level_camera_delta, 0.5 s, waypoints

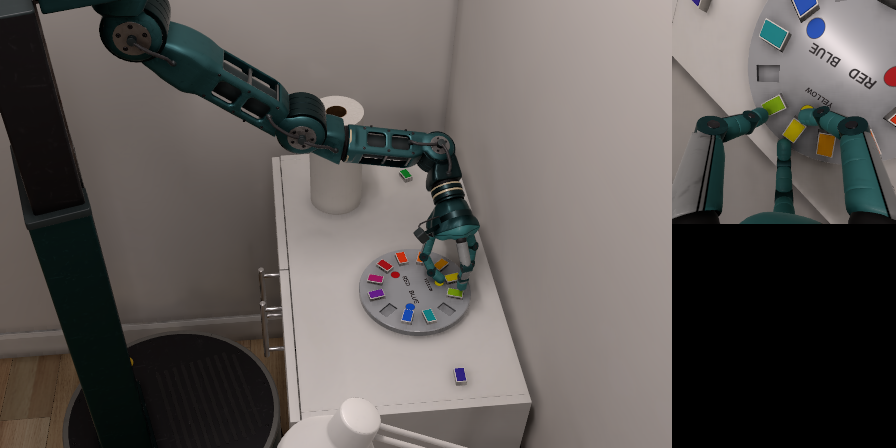R 232 1218 1137, 10 93 -36, -26 38 89, 40, tips 0 -30 153, 24 14 151, -24 14 151. Base. Camera 1255, 0 69 73, 100 0 0

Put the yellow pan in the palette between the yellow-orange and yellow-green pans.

R500488500500499500503t500500500i502501502m497502502 B500500499
